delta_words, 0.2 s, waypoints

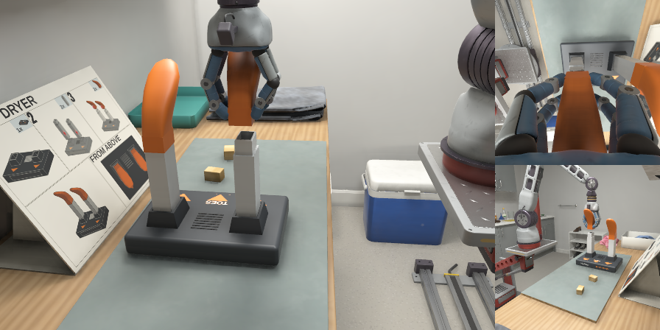R -15 205 658, 0 100 0, -98 0 19, 30, tips 18 -22 146, 18 23 146, -18 24 146, -18 -22 146. Base. Camera 473, -2 42 91, 100 4 0

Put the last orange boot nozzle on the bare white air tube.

R down 2 tipaway 0 close 15t500521491i500468486m500468486r500531485
